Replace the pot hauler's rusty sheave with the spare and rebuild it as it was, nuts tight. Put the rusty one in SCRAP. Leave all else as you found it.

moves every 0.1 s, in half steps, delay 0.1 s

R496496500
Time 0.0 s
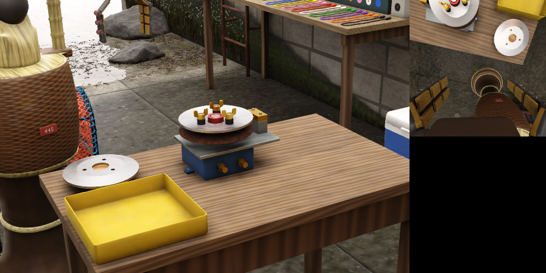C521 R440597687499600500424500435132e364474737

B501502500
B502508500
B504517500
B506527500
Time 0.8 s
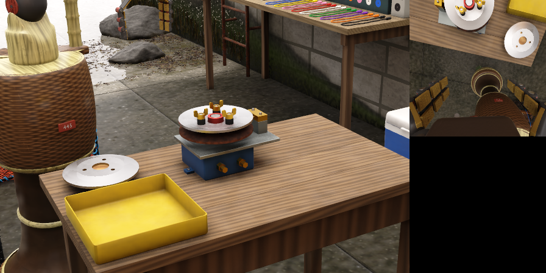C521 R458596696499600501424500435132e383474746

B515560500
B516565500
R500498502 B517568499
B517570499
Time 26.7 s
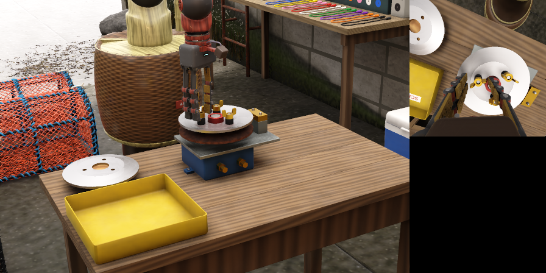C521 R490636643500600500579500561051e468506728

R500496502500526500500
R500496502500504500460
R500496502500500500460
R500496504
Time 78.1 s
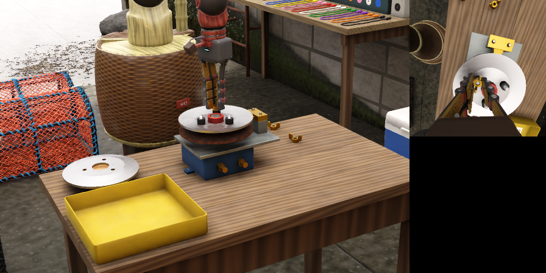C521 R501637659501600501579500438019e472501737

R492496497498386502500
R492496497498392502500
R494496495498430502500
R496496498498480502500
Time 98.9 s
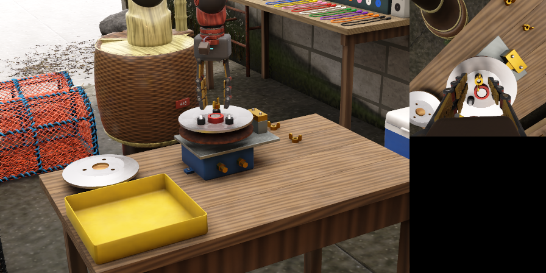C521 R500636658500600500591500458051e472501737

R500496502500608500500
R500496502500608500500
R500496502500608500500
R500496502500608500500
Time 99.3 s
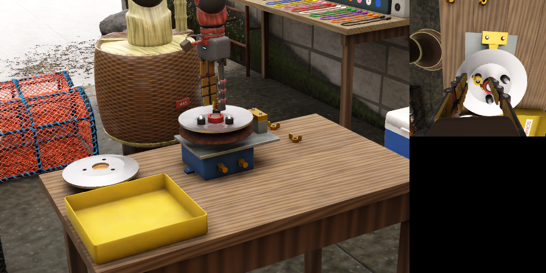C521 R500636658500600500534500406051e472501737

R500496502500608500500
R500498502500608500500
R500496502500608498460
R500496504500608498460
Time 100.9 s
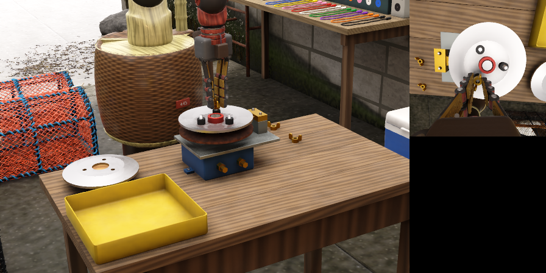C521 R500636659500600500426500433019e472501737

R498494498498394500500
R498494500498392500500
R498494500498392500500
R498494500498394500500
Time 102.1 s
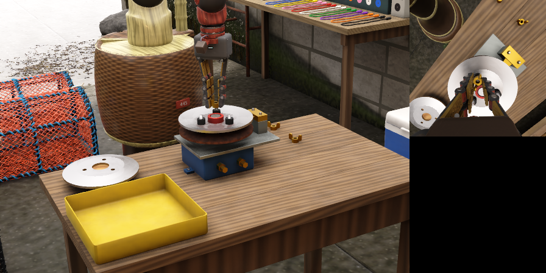C521 R500634658501600501595500468019e471500738

R500492504
hold
hold
hold
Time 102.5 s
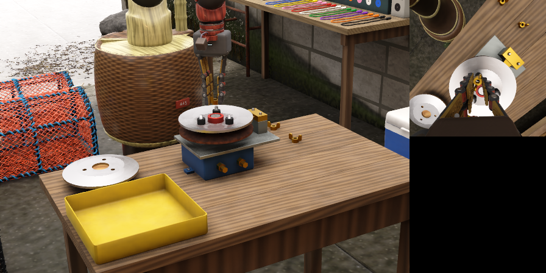C521 R500633658500600501595500468019e471500738

hold
R502496504
hold
R502496504
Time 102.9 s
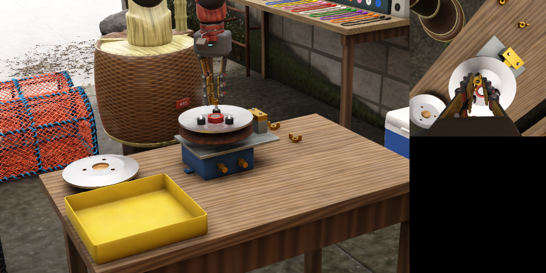C521 R500633659500600501595500468019e471500738

hold
hold
hold
R502480504
R505466507
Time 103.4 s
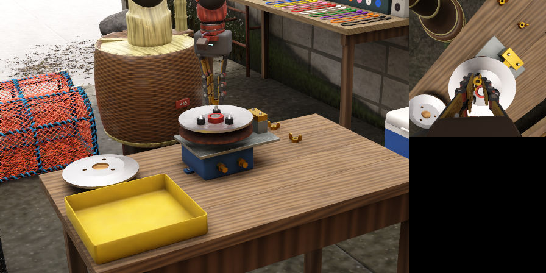C521 R500632659500600501595500468019e471499739

R518462516498498500500
R533470530500496500500
R557482547500496502500
R580492561500494500500
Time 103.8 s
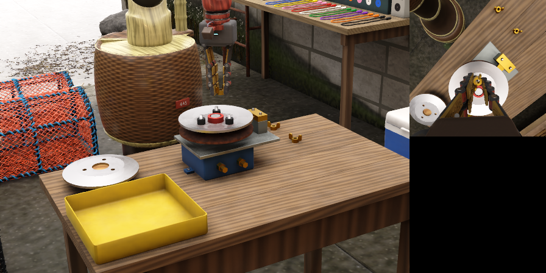C521 R507626664500600500595500470019e473496744

R596498575500492500500
R605498582502492498500
R607498585502492498500
R605500582500492498500
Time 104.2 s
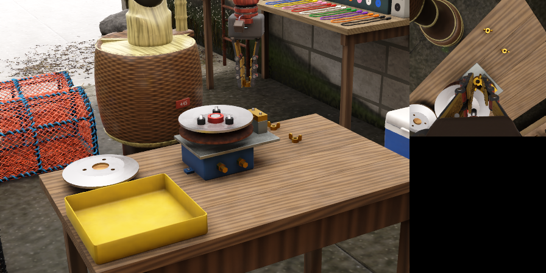C521 R529627680499600500597501476019e482495751

R596512575500492498500
R585530566502494498500
R565556550502494498500
R548576536500494498500
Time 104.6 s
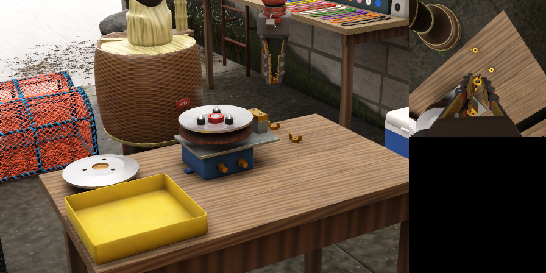C521 R548633694499600500598501481019e492498755

R526602521
R513618512500496498500
R502624504
R498614500500498498500
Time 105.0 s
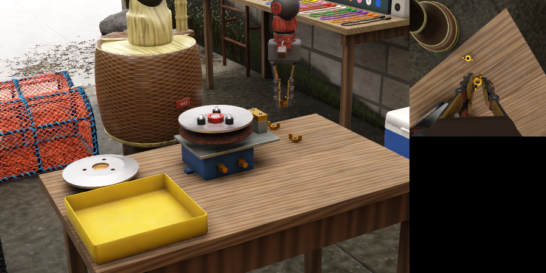C521 R552657697499600501599501484019e502510749

R496590500498498498500
R496564500498498498500
R496538500
R496522500500500498516
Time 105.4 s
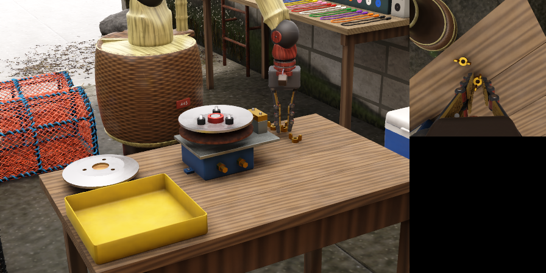C521 R552672697500600500599500485019e506519744

R496508498
hold
hold
hold
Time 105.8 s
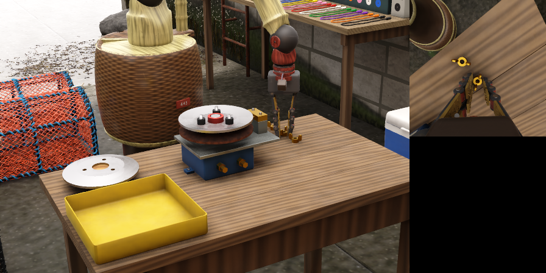C521 R552674697500600501599500485030e506520743

R498498502
hold
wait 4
R496496500
R494496497
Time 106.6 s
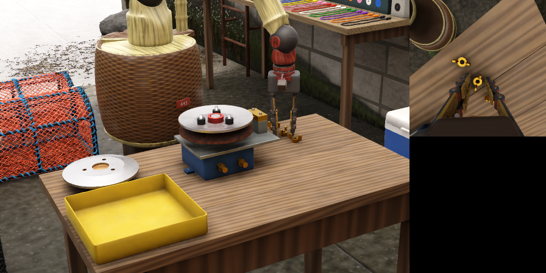C521 R552674697500600501599500485035e506521743

hold
hold
hold
R498480500
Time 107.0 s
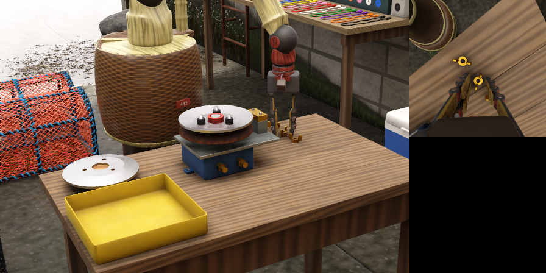C521 R551674697500600501599500485035e506521743

R498460500
R498430500498504500500
R496408502500508500500
R496382502500510500500
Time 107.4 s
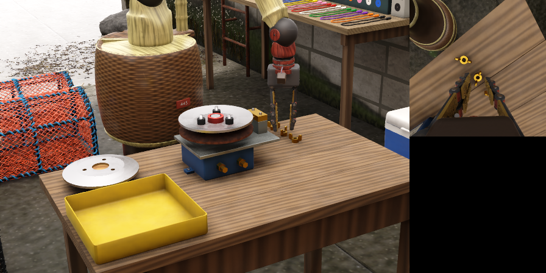C521 R552664696500600500599500483035e502512747

R492372497500510500500
R483378488502512500500
R470396477502516500500
R454420461502520502500
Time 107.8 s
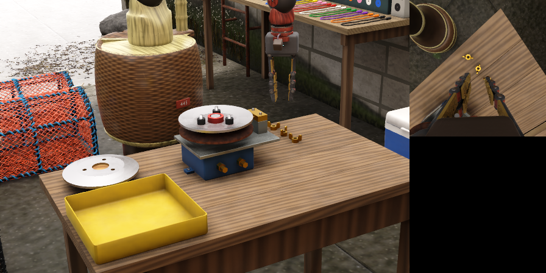C521 R549639695501600500597499475035e493499754

R438442447502522502500
R419464430502524500500
R404482421500526500500
R397492414500528502500
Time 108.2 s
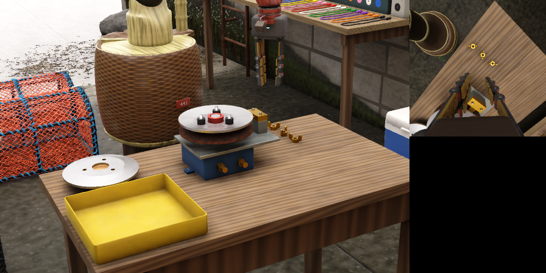C521 R536629683501600501591500459035e484496750

R395496412500528502500
R396498410500528502500
R396498410498528500500
R397498412498528500500
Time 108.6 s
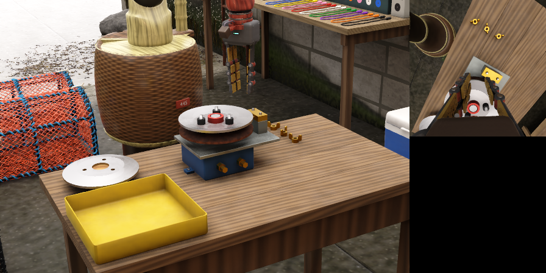C521 R514629664501600501581500441035e475499741

R399496416498528502500
R414498428498524502500
R432500440498520502500
R456510463498512502500
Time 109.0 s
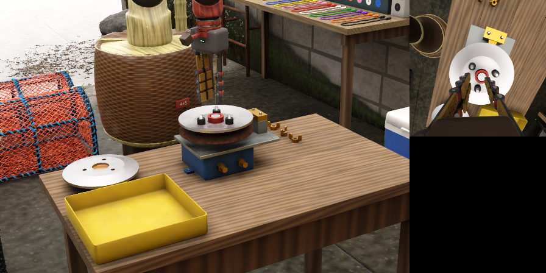C521 R494629647501600501569500427035e468503732

R476520481498506502500
R491532495498504502500
R498540502
R502538502
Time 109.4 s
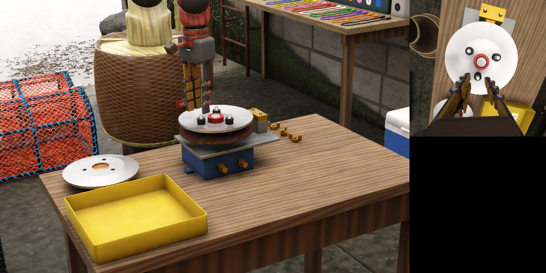C521 R489635643500600501565500424035e467507728

R502530502500500500465
R500516502
R500502504
hold
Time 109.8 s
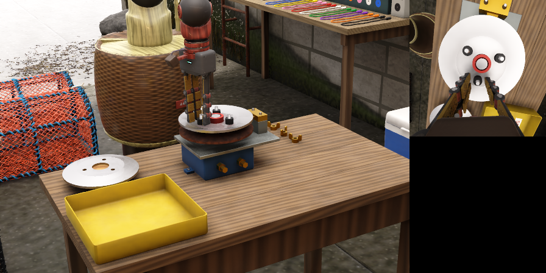C521 R489640643500600501565500424032e468509726

hold
hold
hold
hold
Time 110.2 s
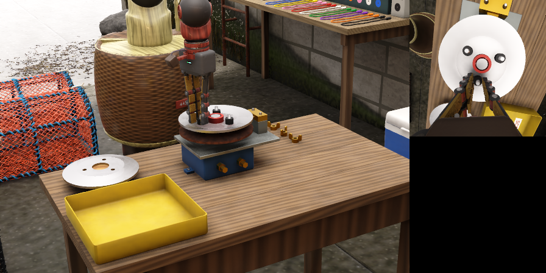C521 R489641643500600501565500424020e468509726

R500494502
R500486502
R500478502
R500466504
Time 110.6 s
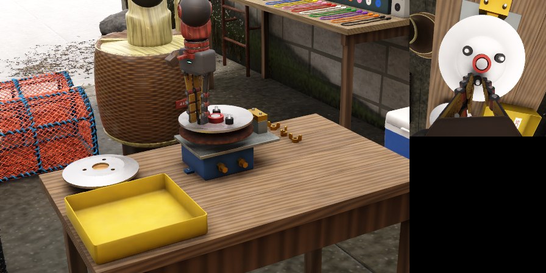C521 R489639643500600501565500424020e467508727

R500460504
R500464504
R500476504
hold
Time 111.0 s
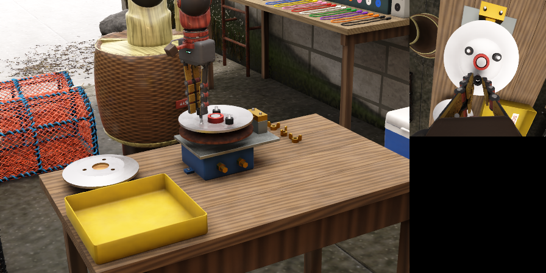C521 R489633643500600500565500424020e467505729

hold
hold
hold
R500494504
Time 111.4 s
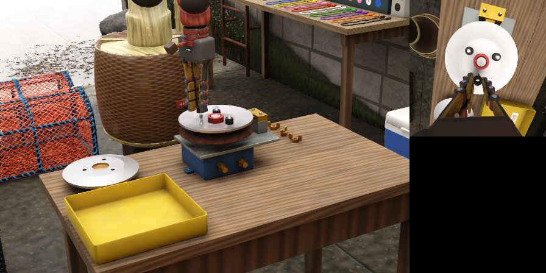C521 R489632643500600501565500424020e467505729

hold
R502494504
R503494506
hold
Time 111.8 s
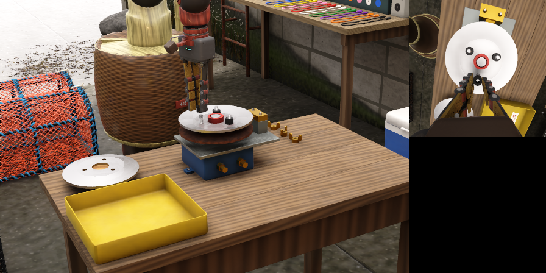C521 R490632643500600501565500424020e467505730

hold
hold
R501486506
R507476513
R519476530500504500500
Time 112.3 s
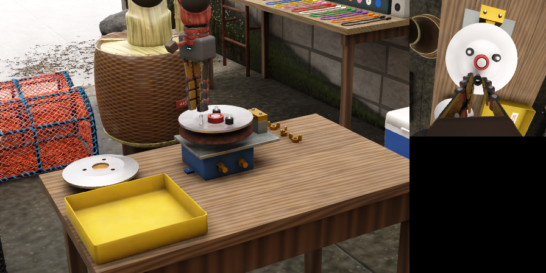C521 R490630644500600500565500424020e467503731

R532486552500508500500
R551492578500510500500
R565496600500512500500
R574496613500516500500
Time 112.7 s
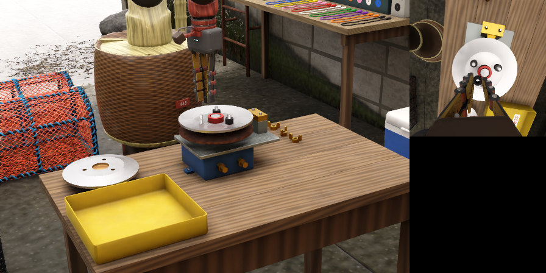C521 R498628656500600500560500420020e471497741

R577496619500516500500
R579496620502516498500
R577500617502516498500
R572508611502516498500
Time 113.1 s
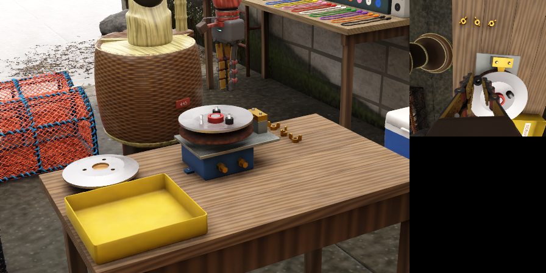C521 R515628680500600499550499414020e476491755

R567520602502516498500
R555542585502514498500
R541564563502512498500
R526594539502510498500
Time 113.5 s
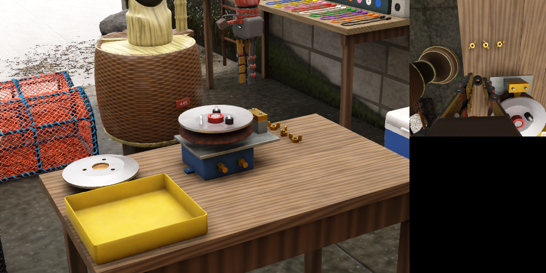C521 R528635700499600499541499409020e483493760

R514614522502510498500
R505624511502508498500
R500618502500506498500
R496596500498504498500
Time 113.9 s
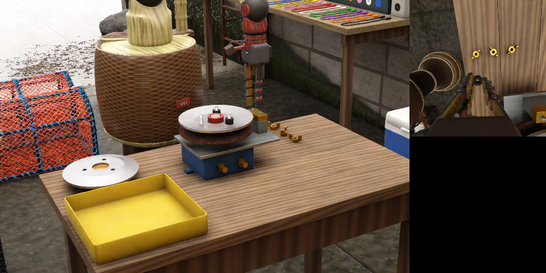C521 R532658704499600501535501406020e493506750

R496570498498504498500
R496542500
R496526500498500500514
hold
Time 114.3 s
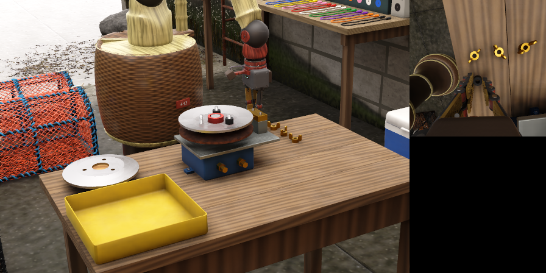C521 R531672705500600500533500406020e496513746

R498502500500500500500
hold
hold
hold
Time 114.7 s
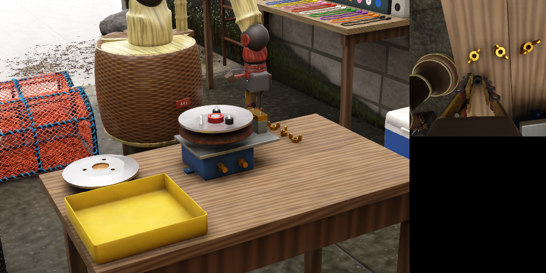C521 R531673704500600500533500406028e497513746

hold
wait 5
R496498498
hold
R496498498
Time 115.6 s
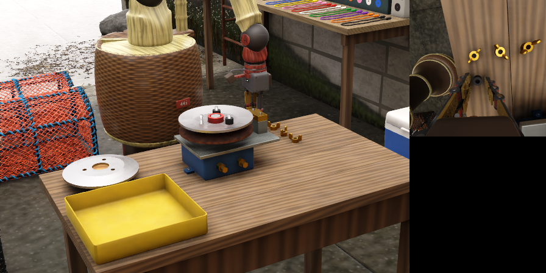C521 R531674704500600500533500406034e497513746

hold
hold
R498482502
R498462502500502498500
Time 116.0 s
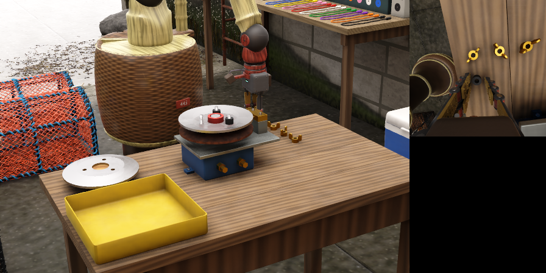C521 R531673704500600500533500406034e496513746

R498434500500508498500
R496412500500512500500
R496386500500516500500
R496372496500520500500
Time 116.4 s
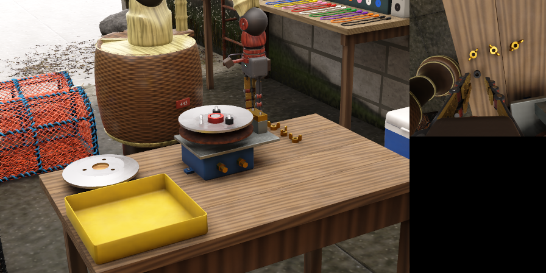C521 R531656704501600500525500403034e490502753

R492378485502526500500
R486396468502530502500
R478420445502534502500
R472440424502540500500
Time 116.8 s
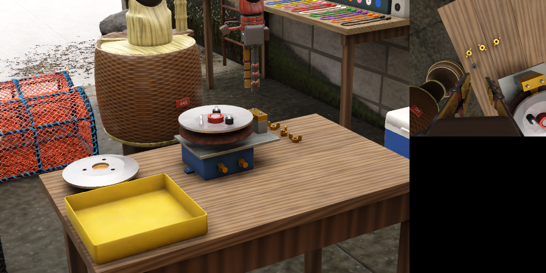C521 R529634698500600500505500400034e482492759

R465464403502550500500
R457480384500556500500
R452492374500556500500
R452494372498556500500
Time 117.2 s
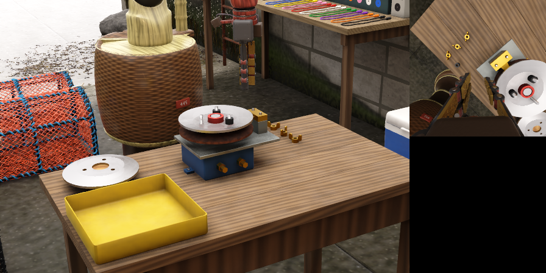C521 R521629674501600501467501406034e479496748

R452498376498556502500
R453496382498556502500
R461498397498548500500
R469500418498538500500
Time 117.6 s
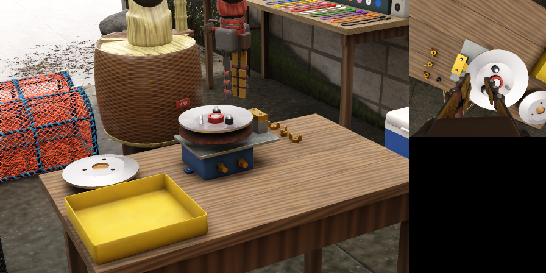C521 R511629650501600501433501426034e476505733

R480508447498524502500
R491520473498514502500
R499532492
R500538500496502500500
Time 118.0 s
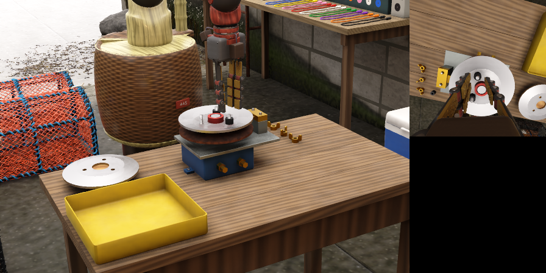C521 R508634641500600501424501435034e476510727

R500538504
R500530504498500500466
R500516502500500500500
R500502502
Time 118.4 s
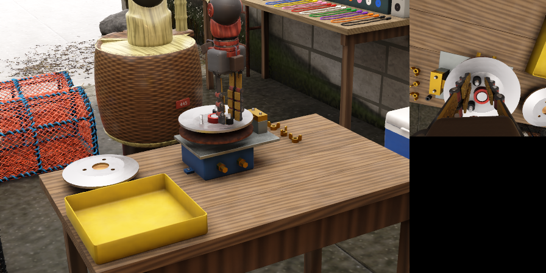C521 R508641642500600500424500435034e477513725

hold
hold
hold
hold
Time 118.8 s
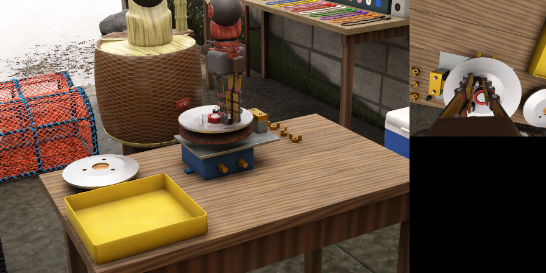C521 R508641642500600500424500435020e477513725

hold
hold
R500488502
R500478502
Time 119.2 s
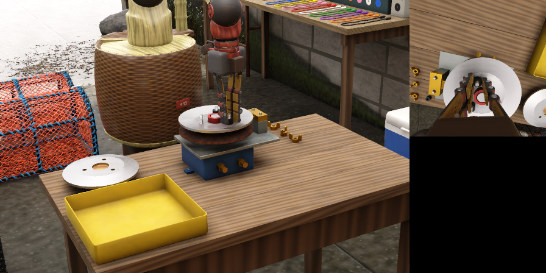C521 R508640641500600500424501435019e477513725

R500464502
R498458504
R498464504
R500476502
